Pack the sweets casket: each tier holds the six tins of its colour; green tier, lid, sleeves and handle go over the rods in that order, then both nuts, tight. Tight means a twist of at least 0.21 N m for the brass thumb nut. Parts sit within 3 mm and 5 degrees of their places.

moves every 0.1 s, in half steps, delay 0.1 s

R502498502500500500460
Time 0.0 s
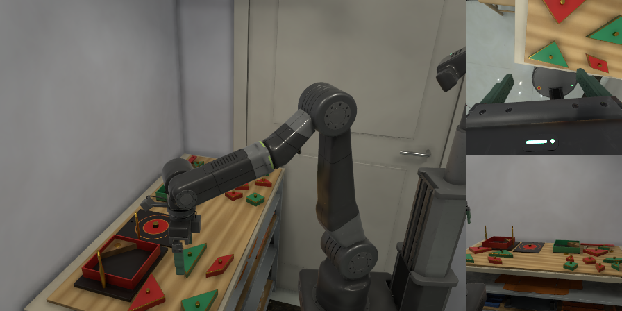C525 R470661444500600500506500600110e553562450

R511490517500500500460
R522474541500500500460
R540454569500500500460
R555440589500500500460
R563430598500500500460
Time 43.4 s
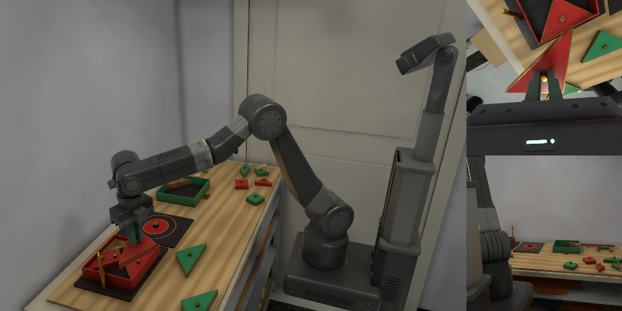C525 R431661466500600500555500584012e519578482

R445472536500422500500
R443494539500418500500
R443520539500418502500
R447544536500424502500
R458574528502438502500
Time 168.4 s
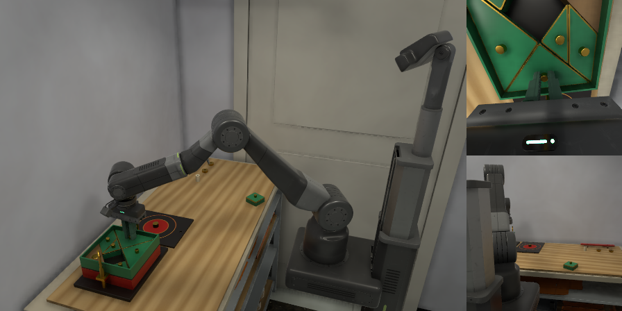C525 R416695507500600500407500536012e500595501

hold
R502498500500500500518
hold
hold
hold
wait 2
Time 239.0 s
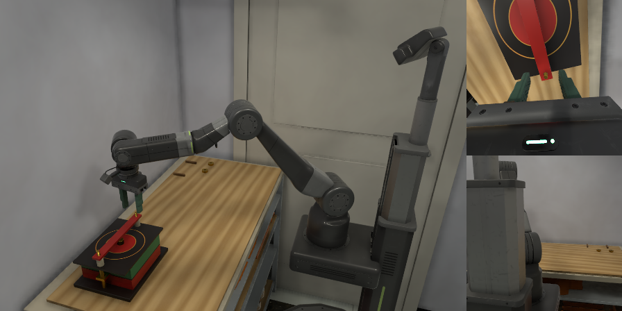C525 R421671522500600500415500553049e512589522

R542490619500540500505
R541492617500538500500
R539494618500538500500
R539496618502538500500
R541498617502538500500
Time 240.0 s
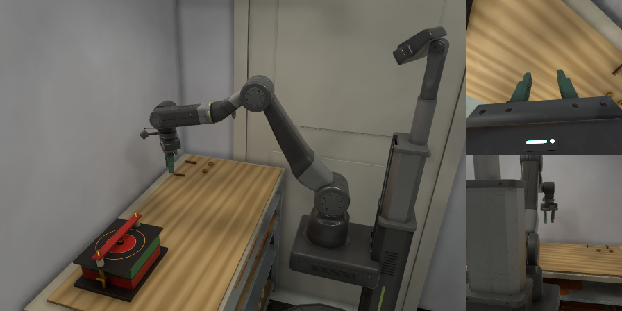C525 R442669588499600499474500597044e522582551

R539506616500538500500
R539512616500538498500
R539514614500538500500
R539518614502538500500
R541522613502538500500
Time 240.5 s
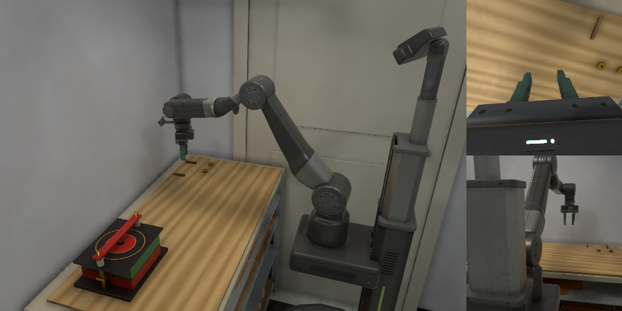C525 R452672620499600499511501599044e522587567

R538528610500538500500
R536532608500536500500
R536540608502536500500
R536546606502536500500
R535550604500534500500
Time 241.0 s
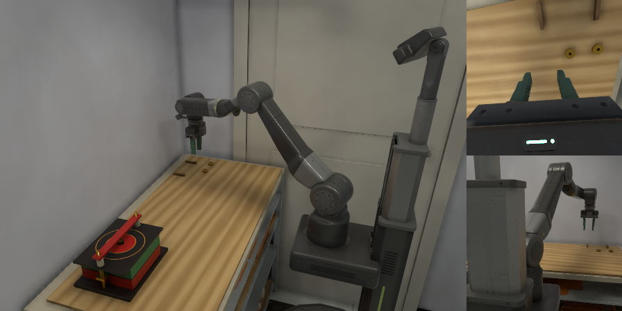C525 R462682651500600500545500589044e521600586

R535552602500534500500
R535554600502534500500
R534552594502532500500
R528546579502526500500
R521534560502520502500
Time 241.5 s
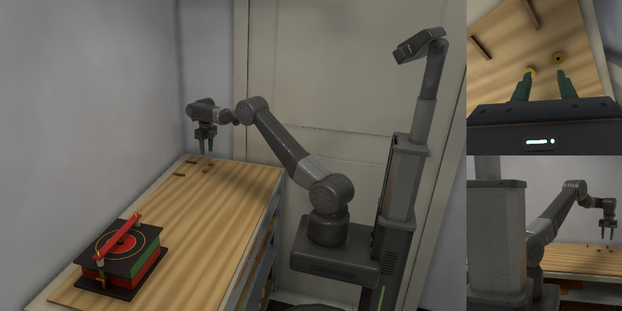C525 R471697679500600499571500571044e521621604

R512516529
R505502505500504500500
hold
hold
hold
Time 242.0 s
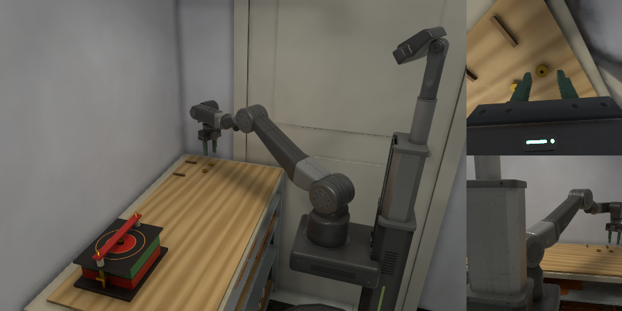C525 R473701685500600499576500565044e521625607

hold
R499498496
R499498494
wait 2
R502500498
R503514492
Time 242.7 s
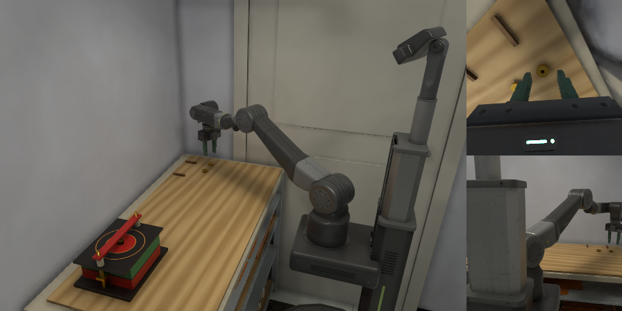C525 R473701684500600499576500565044e521625607

R506530487
R506540485
R506544485
R504540487
R501532492
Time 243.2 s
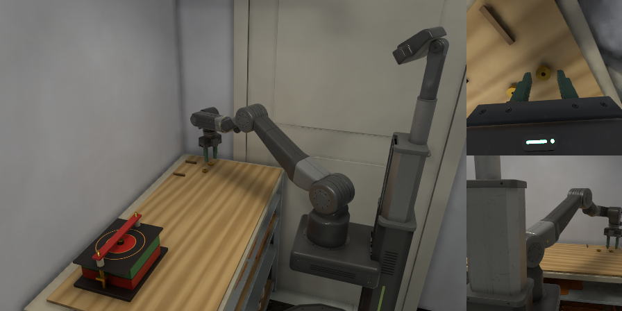C525 R474711681500600499576500566044e520624606

R501518496
hold
hold
R502498498502500500460
R502498498502500500460
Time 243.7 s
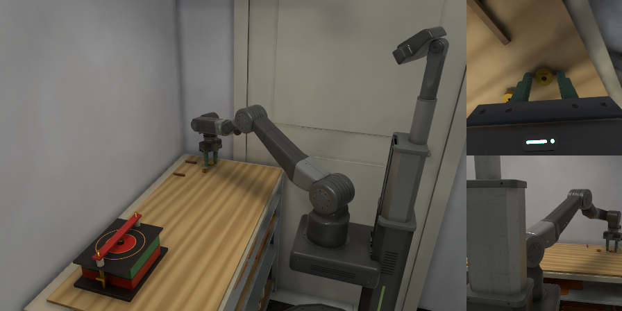C525 R474714681500600500576500566044e520625606

R500498498500500500460
hold
R502498498500500500471
hold
hold
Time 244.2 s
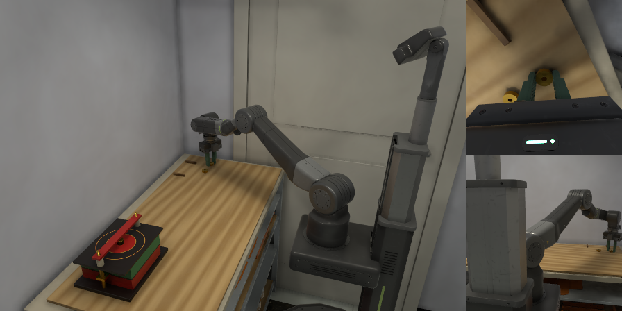C525 R474714681500600500576500566027e520625606

hold
hold
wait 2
R495470482500490502500
R491442465500478502500
R481424440500460500500
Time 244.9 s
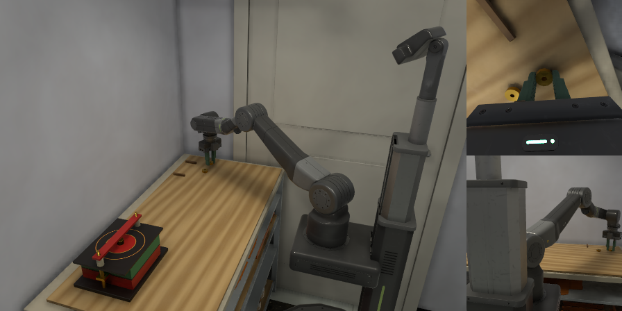C525 R473708678499600500570501571027e521619603

R474422419500446498500
R470420407500440500500
R472422405500438500500
R470428403500436500500
R467432400500434500500
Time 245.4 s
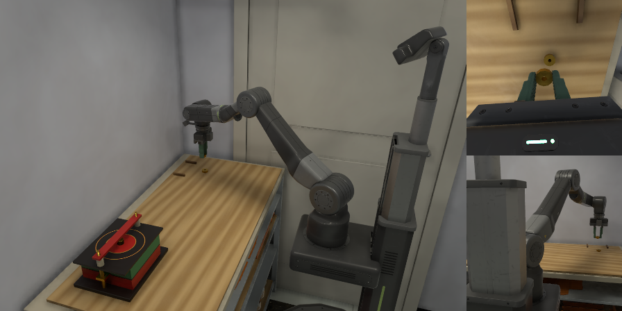C525 R465688653500600500520500598027e522599586

R467440396500430500500
R466448392500428500500
R465458388500426498500
R465464384500424498500
R463470384500422500500
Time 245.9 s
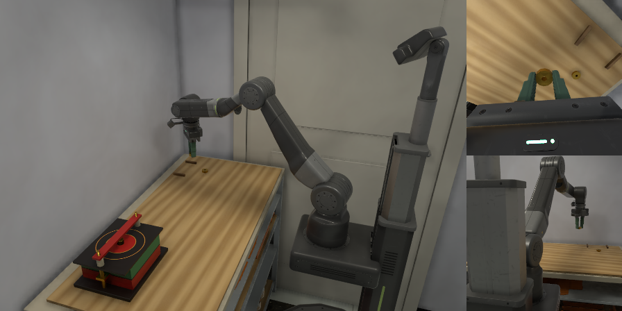C525 R455675624500600500452500588027e523587567

R463476384500422500500
R463482382498422500500
R463486382498422500500
R463490382500422500500
R463494382500422500500
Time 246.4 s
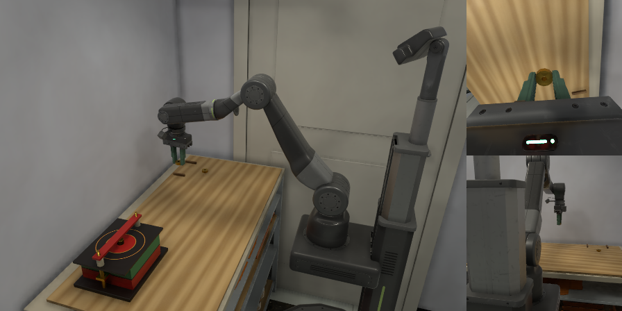C525 R444671591500600500405500531027e522582551

R463496382500420500500
R463498384498420500500
R463498384498422500500
R463498384498422500500
R463498382500420502500
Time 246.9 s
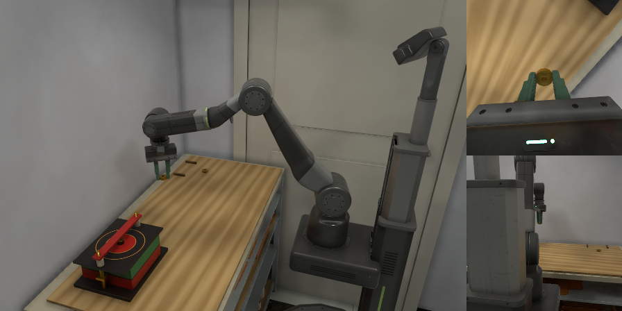C525 R434670559501600500410501457027e519583537

R463500382500420502500
R463498382498422500500
R463498386498422500500
R466500394500426500500
R472502407500436500500
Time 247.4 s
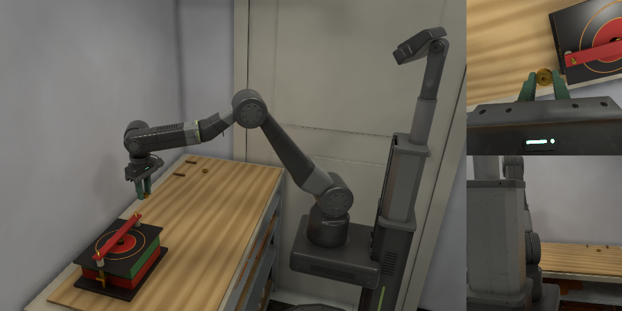C525 R423671527500600501463501407027e513589522

R481512438498458500500
R492522471498480500500
R499516492498492502500
hold
hold
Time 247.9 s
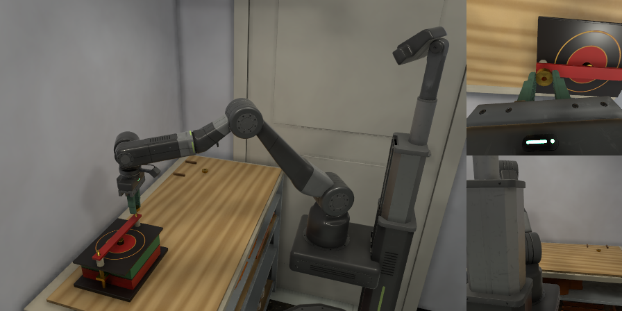C525 R420674518500600500484500401027e510592518

hold
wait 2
R503498504
R503498506
hold
hold
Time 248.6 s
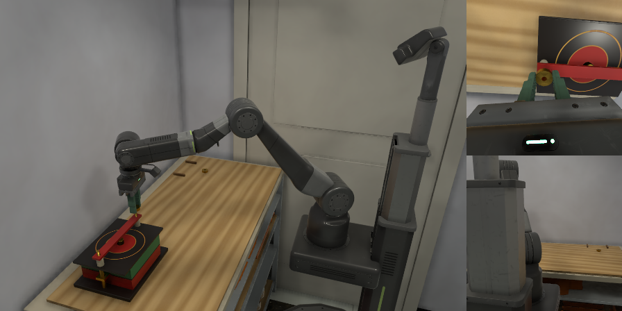C525 R420674519500600500484500401027e510592518

hold
R504500501
R504504501
R502506502
R502508500
R502508500
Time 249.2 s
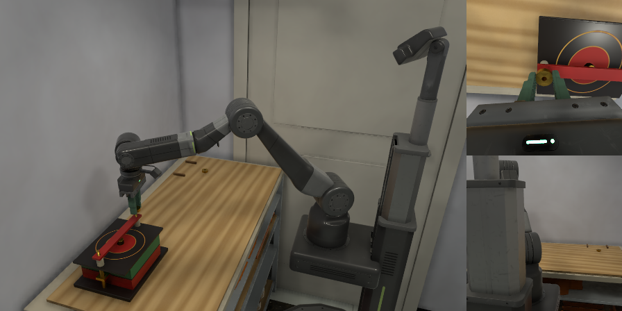C525 R420676519500600500484500401027e510592518

R502510502500500500500
R502516502
R502498502
hold
hold
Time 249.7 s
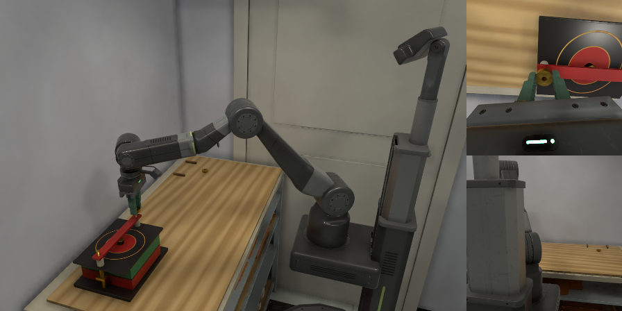C525 R420676519500600500484500401027e509592518

hold
hold
hold
R504490499
R504486499
hold
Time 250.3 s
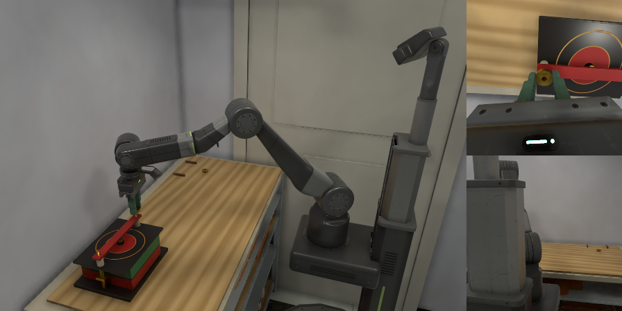C525 R420675519500600500484500401027e510592518

R502496502
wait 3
R502500502
R502504502
R502506502
R502508502
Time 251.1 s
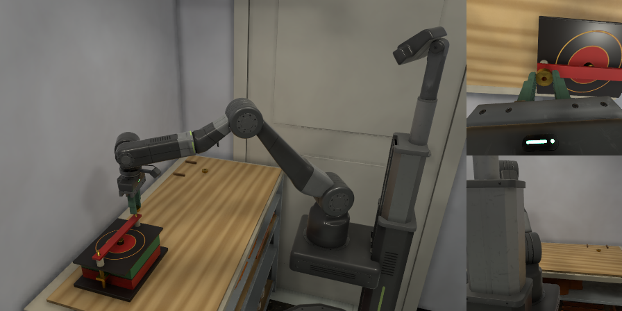C525 R420676519500600500484500401027e510592518

R502508502
R504510501
R504510501
R504510501
R504508501
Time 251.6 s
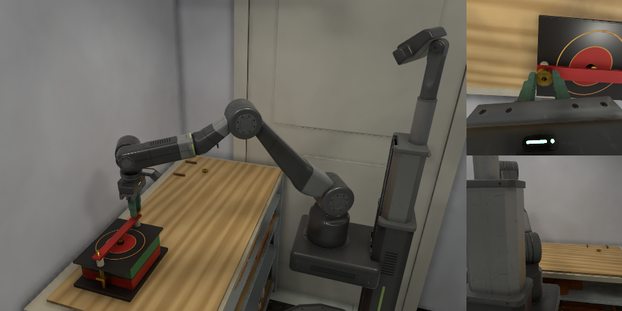C525 R420679519499600500484500401027e509593518

hold
R502498502500500500500
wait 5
R504498501500548498507
R504498501500596498500
R504498501500612498500
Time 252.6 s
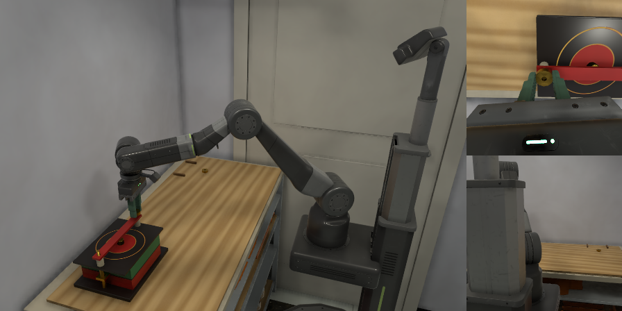C525 R420679519500600500460500409027e509593518

R504498499500614500500
R504498499500614500500
R504498499500614500500
R504498501500614500500
R504498501500614500500
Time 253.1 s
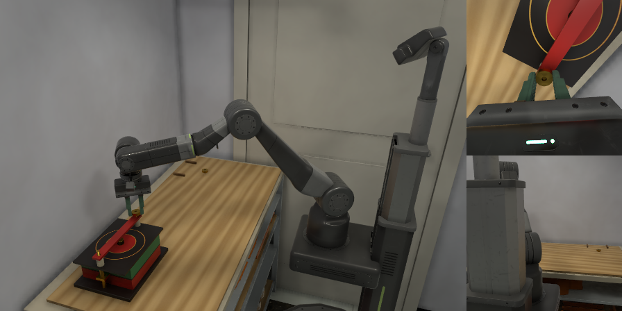C525 R420679519500600500400500493028e509593518

R504498501500614500500
R504498501500614500500
R504498499500614500500
R504498499500614500500
R502498500500614500500
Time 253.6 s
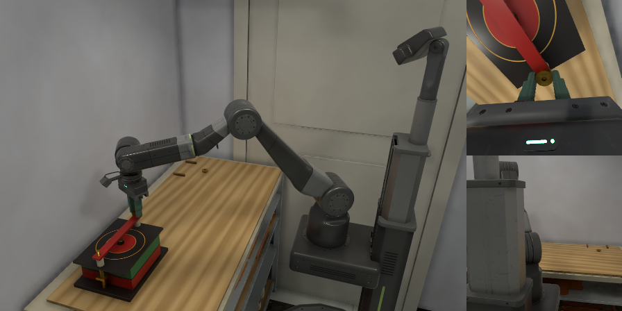C525 R420679519500600500447500585028e509593518

R502498502500616500500
R502498502500616500500
R502498502500614500500
R502498502500614500500
R502498502500614500500
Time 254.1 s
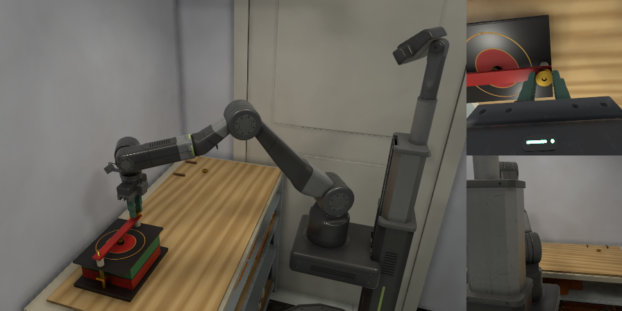C525 R420679519501600500551500586028e509593518

R502498502500614500500
R504498501500614500500
R504498501500614500500
R504498501502614500500
R504498501502614500500
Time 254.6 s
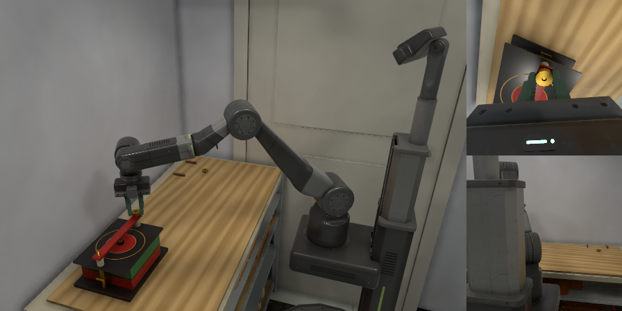C525 R420679519500600500600500494028e509593518

R504500501500614500515
R504500501500614500510
R504500501500598500500
R504500501500516500500
R502498502500430500500
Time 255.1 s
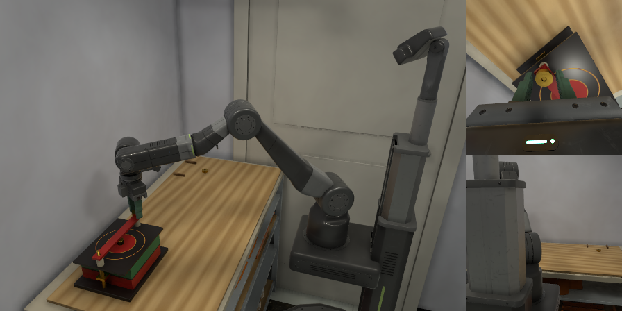C525 R420679519500600500554500416038e509593518

R502498502500392500500
R502498500500384500500
R502496500500382500500
R502498502500382500500
R502498502498384500500
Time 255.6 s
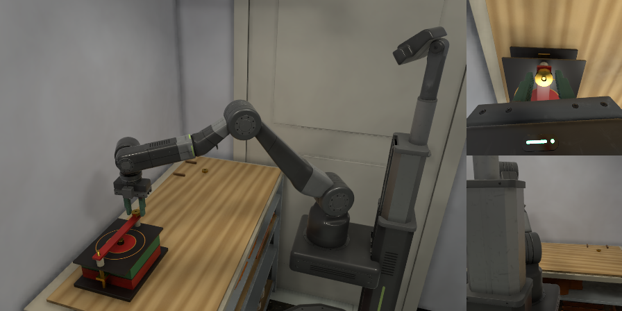C525 R420679519501600500600499503038e509593518

R502498502498384500500
R502498502500384500500
R504498501500384500500
R504498499500384500500
R502498502500384500500
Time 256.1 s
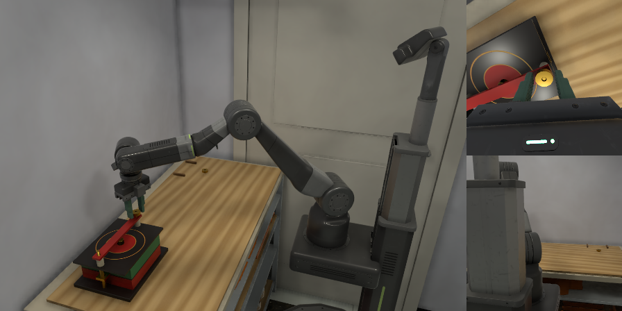C525 R420679519501600500542500591038e509593518

R502498502500384500500
R502498502500384500500
R502498502498384500500
R502498502498382500500
R502498502500382500500
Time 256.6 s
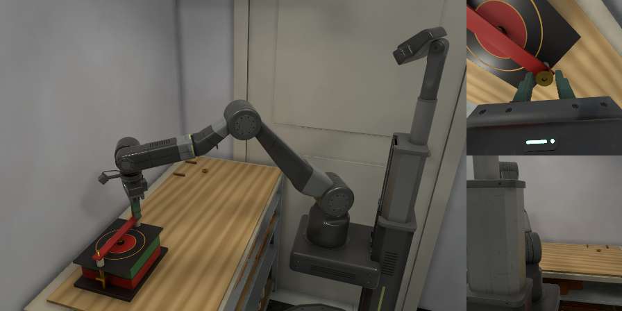C525 R420679519501600500437501578038e509593518

R502498500500384500487
R502498500500384500500
R502498502500400502500
R502498502500482502500
R504496501500570500500
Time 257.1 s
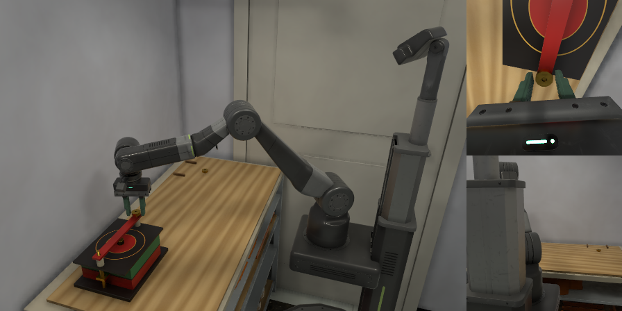C525 R420679519500600500400500493029e509593518

R504498501500610500500
R504498501500616500500
R504498501500616500500
R504498501500618500500
R504498501500618500500
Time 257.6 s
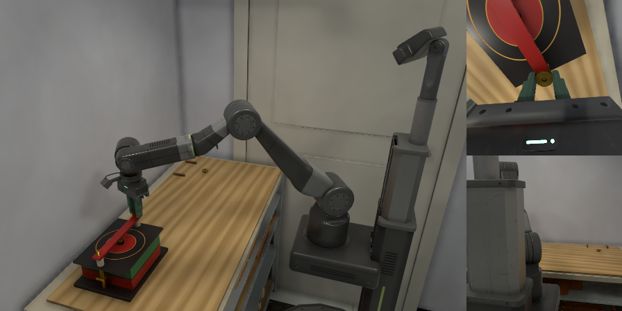C525 R420679519500600500442500581028e509593518

R504498501500616500500
R504498501500616500500
R504498501500616500500
R504498501500616500500
R504498501500618500500
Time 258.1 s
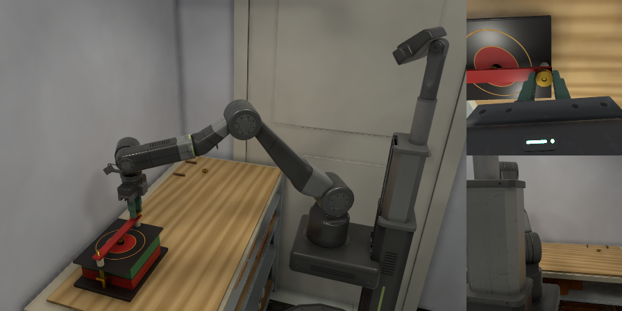C525 R420679519500600500547500588028e509593518

R504498501500618500500
R504498501500616500500
R504498501500616500500
R504498501500616500500
R504498501500616500500
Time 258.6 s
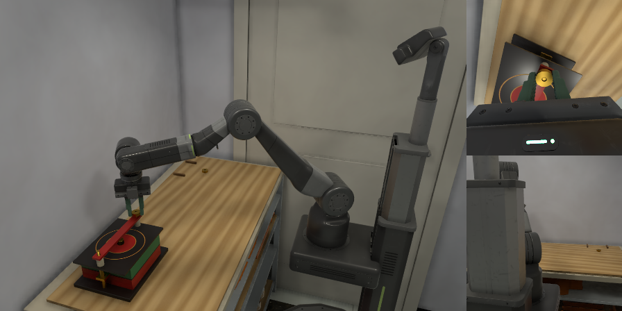C525 R420679519500600500600500496028e509593518

R504498501500616500514
R504498501500618500510
R504498501500610500500
R502498500500566500500
R502498500500522500500
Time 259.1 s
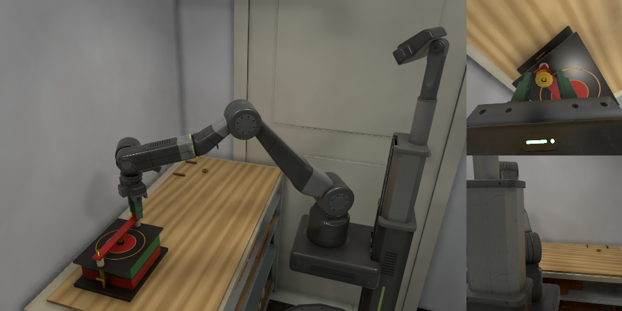C525 R420679519500600500548500412042e509593518

hold
R502498502500500500500
hold
R502498502
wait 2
R502498502500450500500
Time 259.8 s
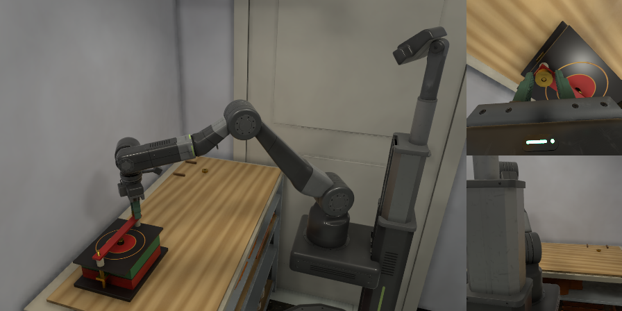C525 R420679519500600500544500410038e509593518

R502498502500402500500
R502498502500386500500
R502498502498384500500
R502498502498382500500
R502498502500384500500
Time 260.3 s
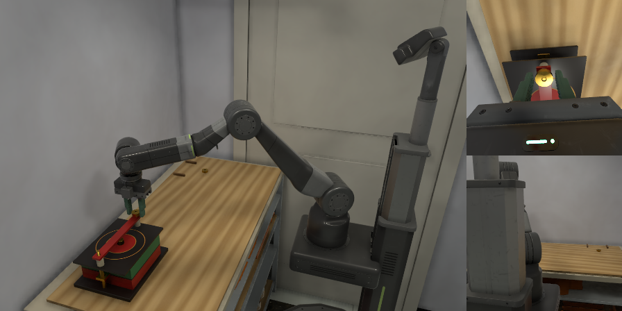C525 R420679519500600500600500492038e508593518

R502496500500384500500
R502498500500384500500
R502498502500384500500
R504498501500384500500
R504498501498384500500
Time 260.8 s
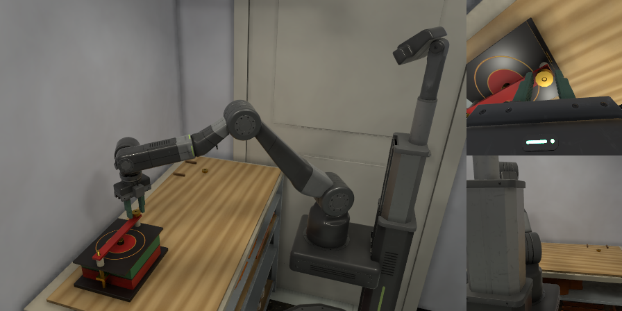C525 R420679519500600500552500586038e509593518

R502498502498382500500
R502498502500382500500
R502498500500384500500
R502498500500384500500
R502498502500384502500
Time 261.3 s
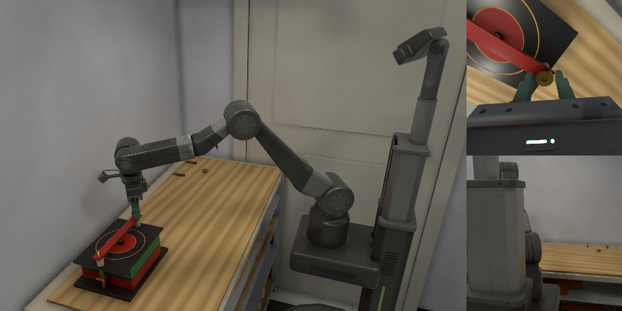C525 R420679519501600500446500584038e508594518

R502498502500384502500
R504496501500384500500
R502498502500384500500
R502498502500384500487
R502498502500384500500
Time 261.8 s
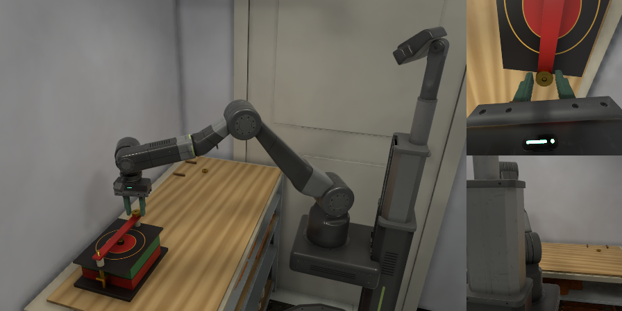C525 R420679519500600500401500489038e509593518

R502498502500400500500
R502498502500482500500
R502498502500570500500
R504498501500608500500
R502498500500616500500
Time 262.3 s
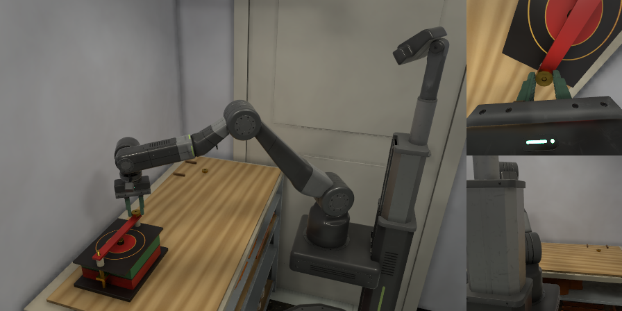C525 R420679519501600500400501495029e508593518

R502498500500618500500
R502498502500616502500
R502498502500616500500
R502498502500616500500
R502498502500616500500
